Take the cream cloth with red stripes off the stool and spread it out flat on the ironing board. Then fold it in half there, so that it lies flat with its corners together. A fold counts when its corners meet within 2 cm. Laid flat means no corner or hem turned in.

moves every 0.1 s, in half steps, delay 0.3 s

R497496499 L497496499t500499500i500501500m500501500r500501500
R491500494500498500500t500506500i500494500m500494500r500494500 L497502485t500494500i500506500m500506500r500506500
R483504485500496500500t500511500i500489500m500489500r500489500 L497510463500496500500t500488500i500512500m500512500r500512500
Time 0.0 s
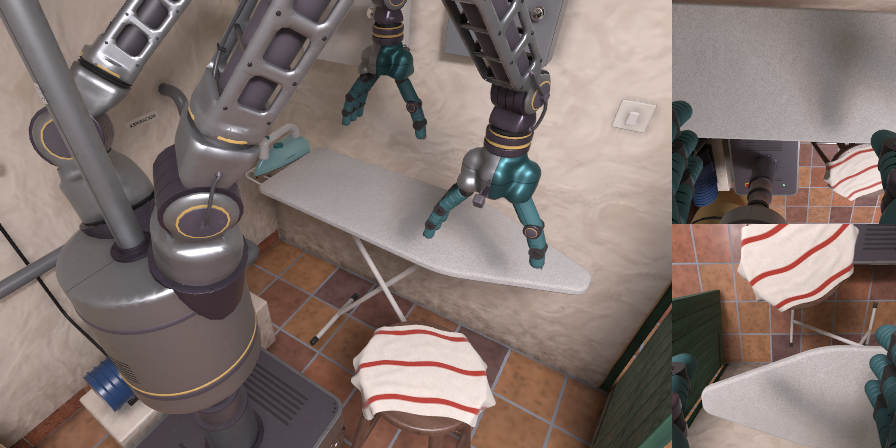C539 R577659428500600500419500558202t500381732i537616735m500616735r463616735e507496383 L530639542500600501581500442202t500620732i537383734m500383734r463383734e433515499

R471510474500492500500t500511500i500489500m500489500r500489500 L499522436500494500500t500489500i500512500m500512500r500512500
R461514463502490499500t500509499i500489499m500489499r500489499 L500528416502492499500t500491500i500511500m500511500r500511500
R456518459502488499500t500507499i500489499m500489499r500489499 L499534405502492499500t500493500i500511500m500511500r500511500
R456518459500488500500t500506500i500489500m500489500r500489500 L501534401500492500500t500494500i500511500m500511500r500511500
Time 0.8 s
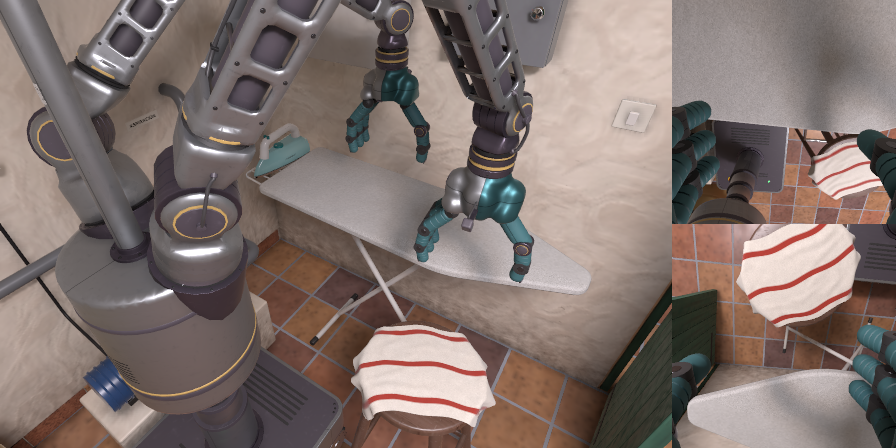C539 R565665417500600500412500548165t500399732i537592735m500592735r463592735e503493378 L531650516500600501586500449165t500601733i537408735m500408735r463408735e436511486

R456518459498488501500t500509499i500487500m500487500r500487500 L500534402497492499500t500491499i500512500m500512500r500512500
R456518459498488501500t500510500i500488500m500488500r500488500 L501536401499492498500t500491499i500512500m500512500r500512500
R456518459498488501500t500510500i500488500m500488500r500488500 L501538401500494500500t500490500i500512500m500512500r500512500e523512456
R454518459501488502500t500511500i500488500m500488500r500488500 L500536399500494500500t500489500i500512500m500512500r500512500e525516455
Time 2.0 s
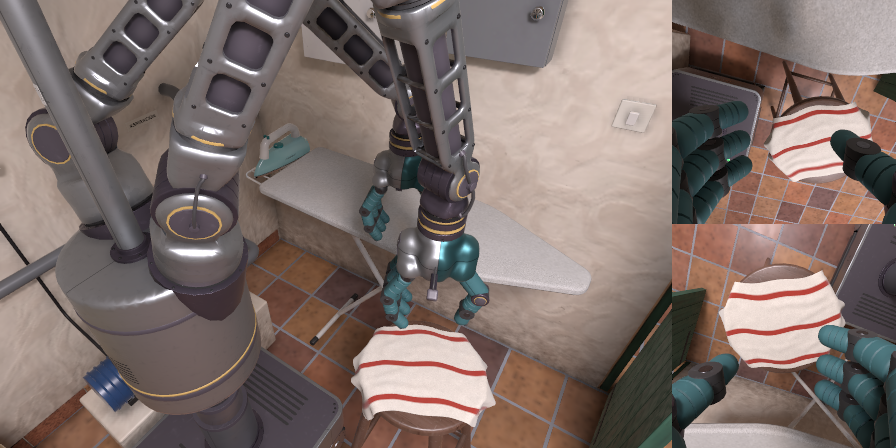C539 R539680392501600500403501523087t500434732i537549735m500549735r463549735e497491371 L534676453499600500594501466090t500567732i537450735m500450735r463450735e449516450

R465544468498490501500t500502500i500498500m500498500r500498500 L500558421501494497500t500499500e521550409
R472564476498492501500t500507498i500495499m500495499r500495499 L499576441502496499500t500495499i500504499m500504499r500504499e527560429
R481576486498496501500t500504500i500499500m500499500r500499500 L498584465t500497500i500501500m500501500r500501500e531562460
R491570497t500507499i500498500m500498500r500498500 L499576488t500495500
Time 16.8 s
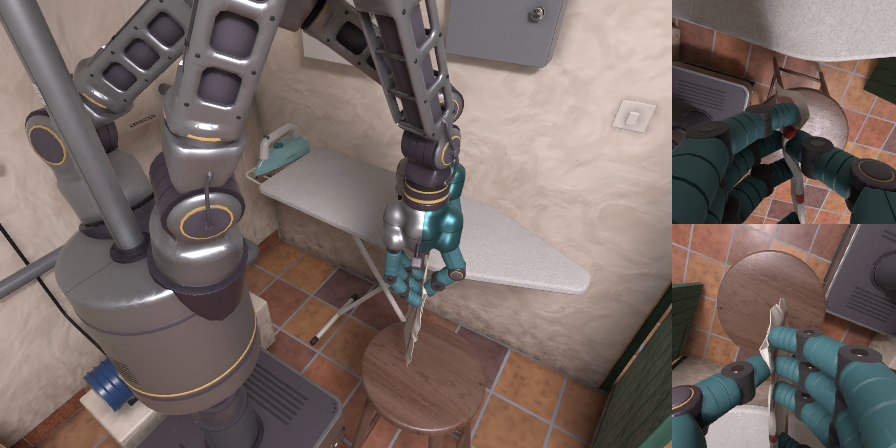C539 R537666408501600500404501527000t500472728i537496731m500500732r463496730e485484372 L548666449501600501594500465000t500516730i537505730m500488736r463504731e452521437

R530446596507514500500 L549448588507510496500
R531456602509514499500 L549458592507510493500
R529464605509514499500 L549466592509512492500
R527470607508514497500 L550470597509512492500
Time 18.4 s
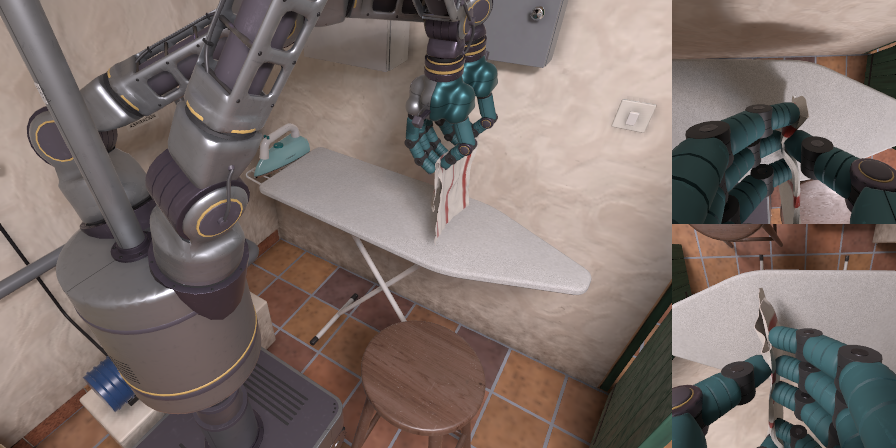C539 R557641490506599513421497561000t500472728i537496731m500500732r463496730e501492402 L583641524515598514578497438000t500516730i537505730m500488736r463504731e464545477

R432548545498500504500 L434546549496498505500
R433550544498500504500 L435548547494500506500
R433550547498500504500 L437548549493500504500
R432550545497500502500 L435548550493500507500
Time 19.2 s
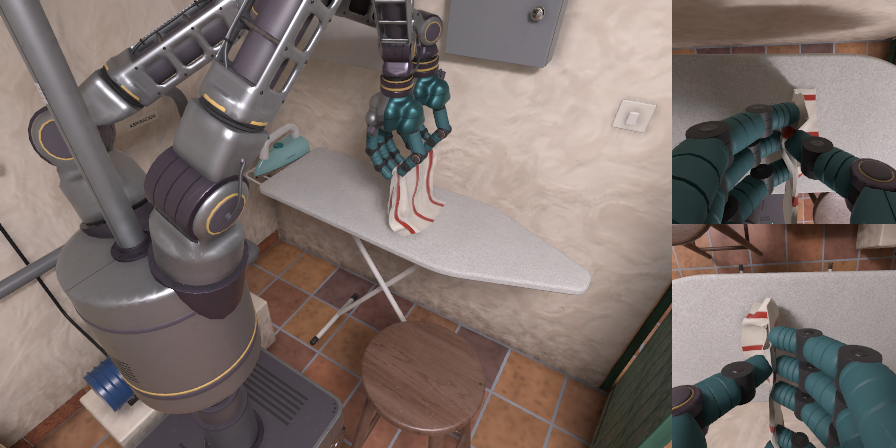C539 R532662513502600507422497562000t500472728i537496731m500500732r463496730e505501428 L558662546509599506578497438000t500516730i537505730m500488736r463504731e455540493

R432550545498500504500 L437548549493500507500
R442542539498500504500 L446542541494498506500
R455532530 L454532533495498503500
R469518515501500502500 L473516518
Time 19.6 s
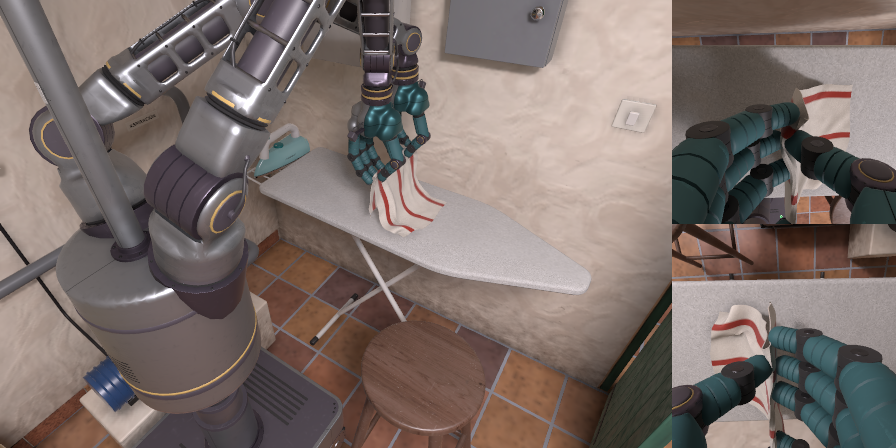C539 R519673523499600503421497562000t500472728i537496731m500500732r463496730e504508443 L545672557505600501578497438000t500516730i537505730m500488736r463504731e452543502

R485506503 L487502506
hold
L501494497
L500496500
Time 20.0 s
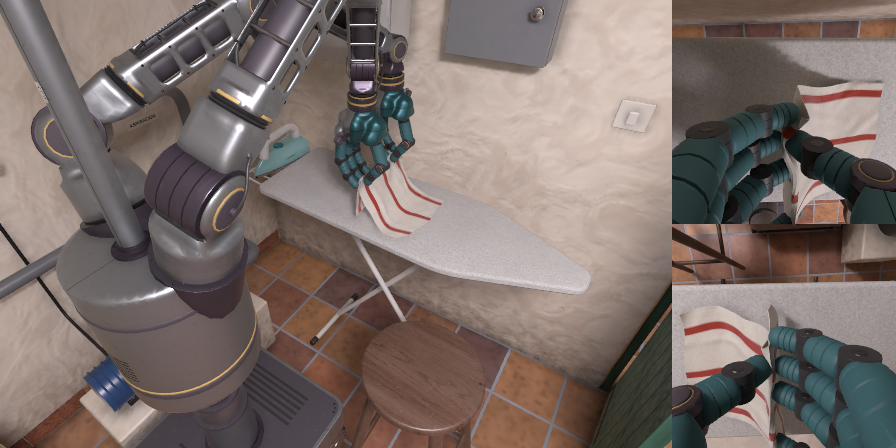C539 R511679529498600501422497562000t500472728i537496731m500500732r463496730e503512450 L538679563503600497579496438000t500515730i537505730m500488736r463504731e450545507

hold
R503502493 L505502497
R515516483 L518514483
R532530472 L533530471
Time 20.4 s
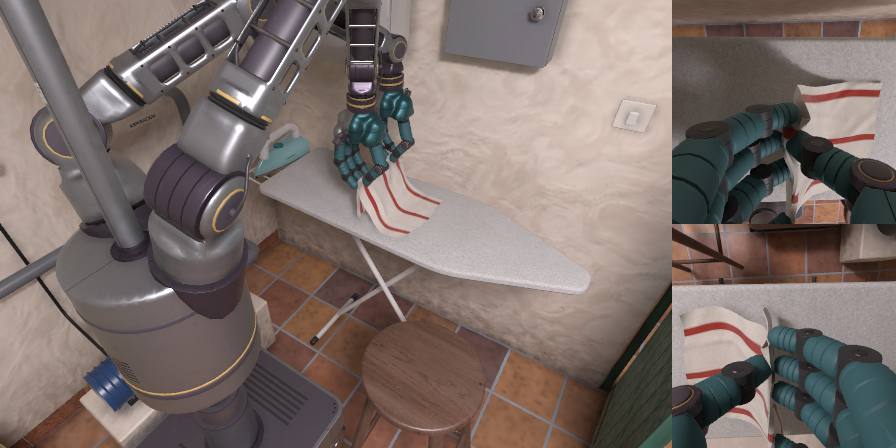C539 R511679529498600502422497562000t500472728i537496731m500500732r463496730e503511449 L537679563503600498579497439000t500515730i537505730m500488736r463504731e451545507

R544542461 L545544463
R550546460 L551548461
R552548456 L550548460
R549548458500500500500 L548546461502502499500
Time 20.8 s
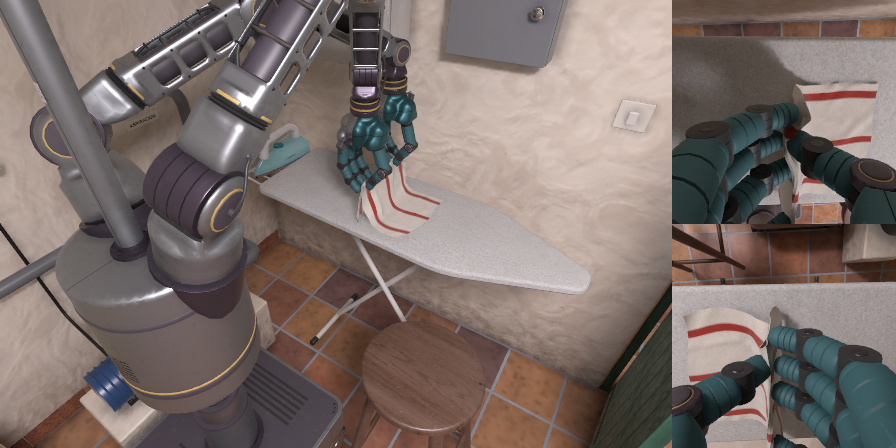C539 R516684525498600502422497562000t500472728i537496731m500500732r463496730e507514449 L543684559503600498579497439000t500515730i537505730m500488736r463503731e455553505

R546546460 L544546461
R542546465 L540548466
R533546471500500500500 L532548472
R525546476 L523546480
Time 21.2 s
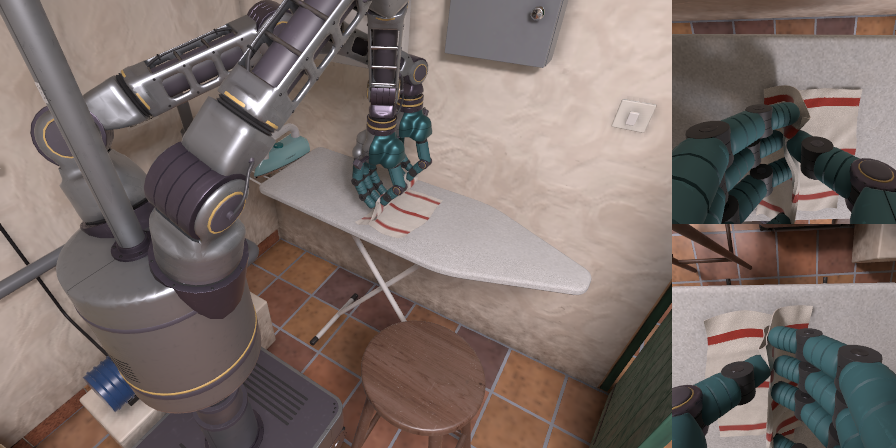C539 R527695517497600502421496562000t500472728i537496731m500500732r463496730e514520447 L553694551501600498578498438000t500515730i537505730m500488736r463503731e462567500

R518538483 L516538485
R510528486 L509526489
L504510495
R499500496
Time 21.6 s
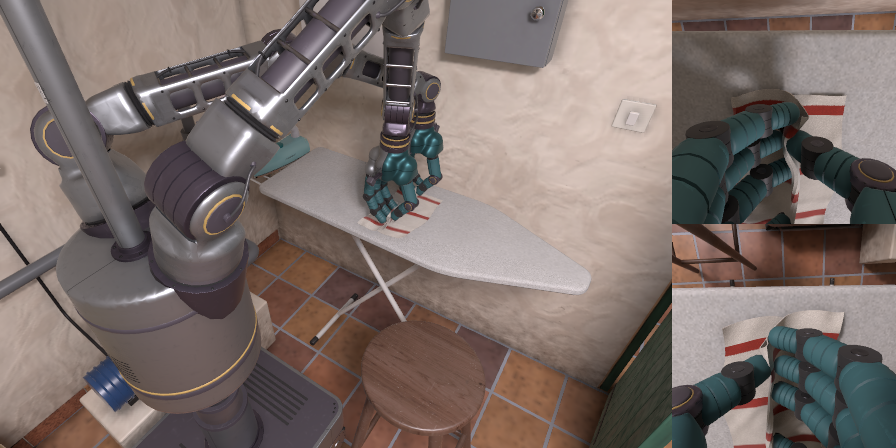C539 R534705511496600502421495562000t500472728i537496731m500500732r463496730e520527447 L560705545501600498578498438000t500515730i537505730m500488736r463503731e465580498

hold
hold
hold
hold
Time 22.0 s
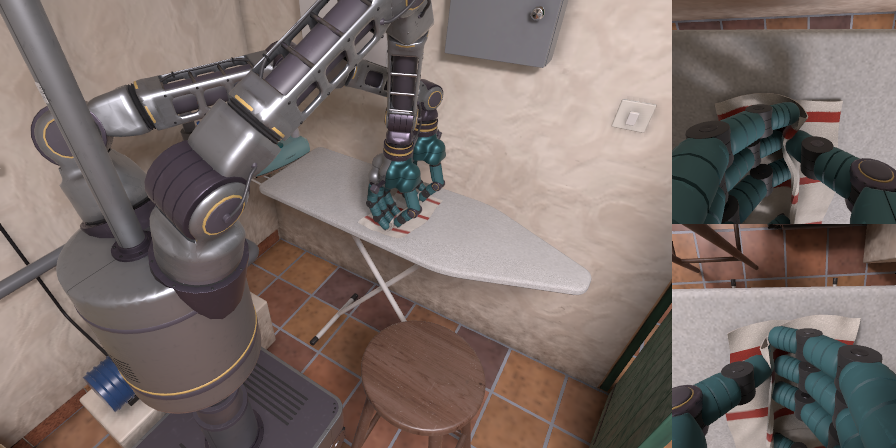C539 R535708510496600502421496562000t500472728i537496731m500500732r463496730e521528447 L562708544502600498578498438000t500515730i537505730m500488736r463503731e466582498

Rt500503499i500506501m500501499r500506501 Lt500493496i500494502m500508496r500495501
Rt500492502i500517503m500517502r500518503 Lt500511500i500482503m500489499r500483502
Rt500481503i500537504m500537502r500539504 Lt500529502i500463504m500470499r500462504
Rt500478504i500541503m500543502r500543503 Lt500531503i500459503m500473500r500456503
Ri500531501 Lt500526502
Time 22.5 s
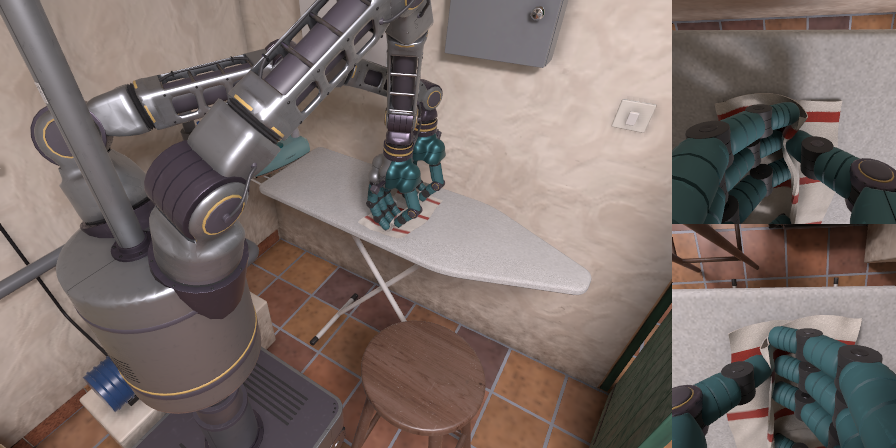C539 R535708510496600502421496562000t500472728i537498731m500501732r463498731e520528448 L562708544502600498578497438000t500515730i537502731m500488735r463501732e466581498

Ri500520500m500516500r500518500 Li500480500m500487500r500482500
Li500487500
Li500490500m500493500
Li500493500
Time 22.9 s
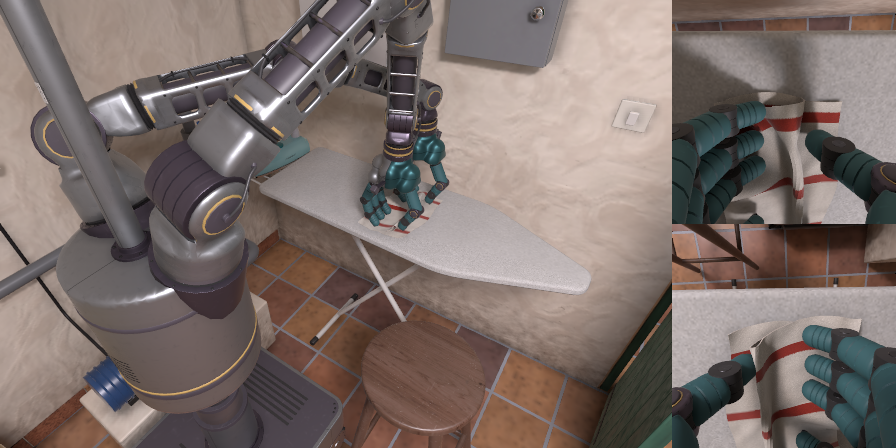C539 R535708510496600502421496562063t500452732i537540734m500544734r463542735e520528448 L562708544502600498578497438056t500546732i537461735m500461735r463457735e466581498

hold
R496496501 L493496500
R492496503 L491496501i500499500
R491494504 L489494502
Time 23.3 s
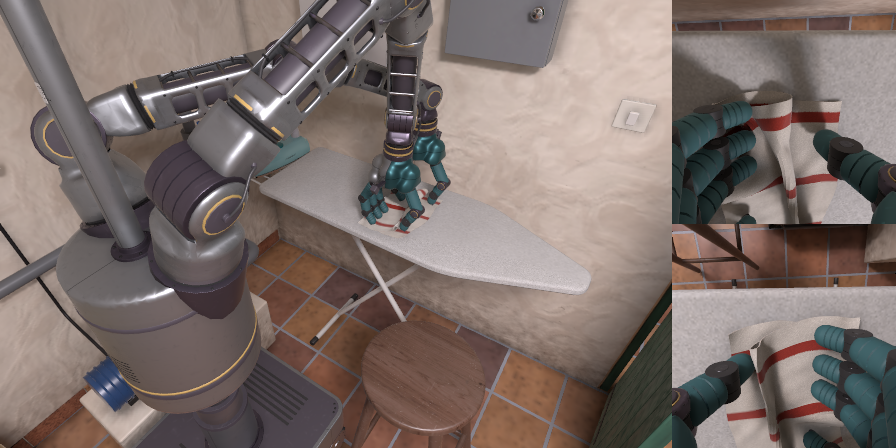C539 R535708510496600502421496562068t500450732i537547734m500547734r463547734e520528448 L562708544502600499578497438068t500550732i537450734m500453735r463453735e466581498

R489492505 L489494505i500501500
R488486508 L487486506
R487476509498500497500 L484476508498500497500i500503500
R482462509497500495500 L481460510497500495500
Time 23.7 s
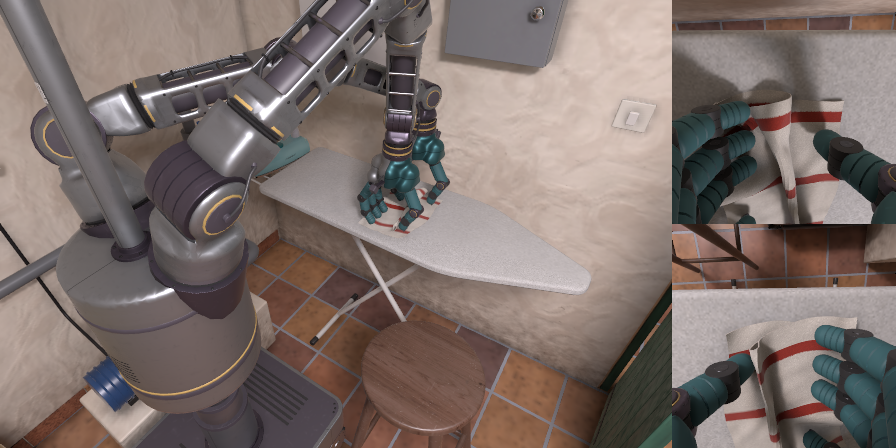C539 R534707511497600502421496562068t500450732i537547734m500547734r463547734e520527448 L561707545502600498578497438068t500550732i537449734m500453735r463453735e465580499

R476450514496500493500 L474448515494500494500
R470444520493500490500 L472442519493500493500
R468444524491498489500 L467440522492498491500i500501500
R468452524490498488500 L465448523491498489500
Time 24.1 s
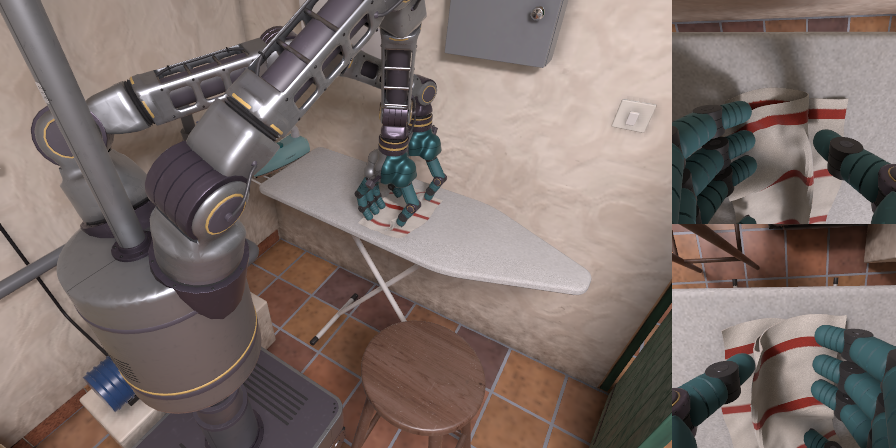C539 R532702513499600501421498562068t500450732i537547734m500547734r463547734e515522449 L558703547505600497578494438069t500550732i537452734m500453735r463453735e462569501

R471460522490500488500 L470458520491500489500
R477474515491500489500 L478472514492500491500
R483484511493500493500 L483484511494500494500
R491494504 L491492504
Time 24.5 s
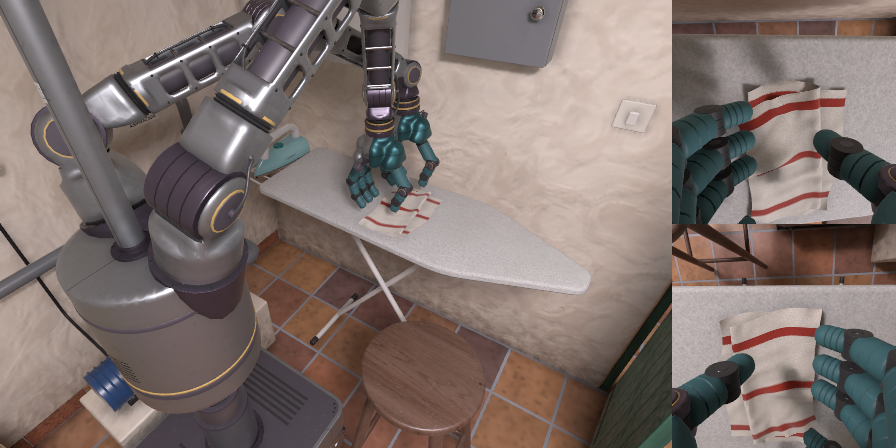C539 R526692517506600496421507561068t500450732i537547734m500547734r463547734e503516455 L552692551512599492578485439069t500550732i537452734m500453735r463453735e454555508

R496496501499500498500 L496494501497500499500
hold
hold
hold
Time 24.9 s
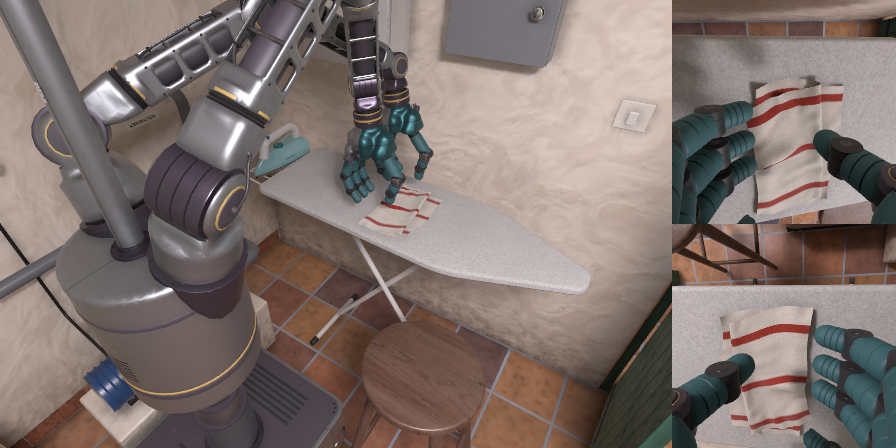C539 R523690519510599491422513561068t500450732i537547734m500547734r463547734e499515458 L550690553516598488577480439069t500550732i537453734m500453735r463453735e451553511

L496496501
hold
L494496499
hold
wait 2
